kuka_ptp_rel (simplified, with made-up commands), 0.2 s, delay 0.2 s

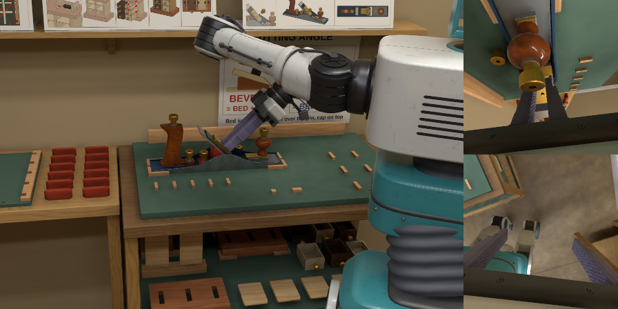R joints 123 55 -80 130 -51 104 -98, 269 -200 302, 0 0 -100, 0 -100 0, 128. L joints 104 64 -127 107 73 -107 -21, 337 510 81, -31 63 -71, -90 -45 0, 18. Torso joints 362. Base. Camera -977 162 682, 88 23 -42, 27 -96 4

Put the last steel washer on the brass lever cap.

L: GRIP(32.8)
